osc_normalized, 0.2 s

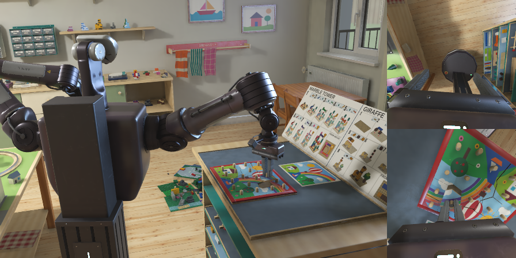R 251 -554 70, 1 -1 -100, 67 75 0, 11. L 282 139 205, 0 0 -100, 0 -100 0, 110. Base. Camera -983 -361 667, 95 6 -32, 5 -100 -4

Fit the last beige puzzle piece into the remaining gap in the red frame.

[-0.003, 0.035, -0.063, 0.000, 0.000, 0.000, 1.00, 0.000, 0.000, 0.000, 0.000, 0.000, 0.000, -1.00, 0.000, 0.000, 0.000]
